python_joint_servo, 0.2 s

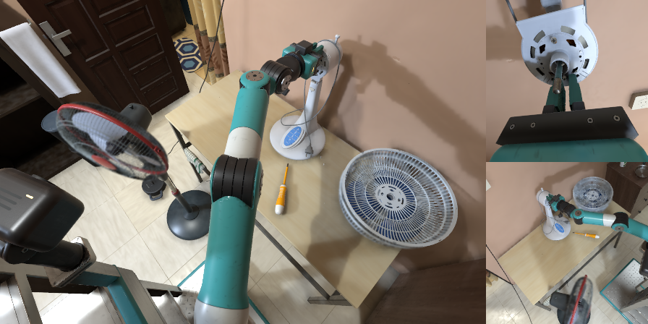R joints -38 53 44 34 3 4, 914 250 1162, 99 7 -14, -7 100 0, 10. Torso joints 604. Camera 359 -86 1589, 31 41 -86, 74 -67 -6
arm.servo_j([-0.664, 0.917, 0.770, 0.586, 0.047, 0.067])
arm.gripper.move(0.010)
torso.move(0.604)

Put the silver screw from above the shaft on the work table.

arm.servo_j([-0.664, 0.919, 0.765, 0.586, 0.051, 0.064])
arm.gripper.move(0.007)
